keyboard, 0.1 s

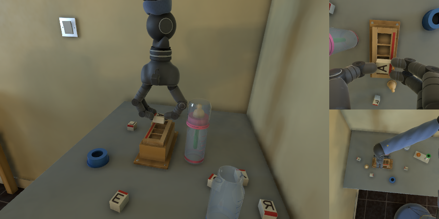R -10 265 531, -1 100 0, -98 -1 21, 27, tips 0 -26 158, 15 23 159, -15 23 159. Base. Camera 365, 1 41 91, 100 -3 0

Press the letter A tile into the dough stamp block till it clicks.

> f5 l1 x15
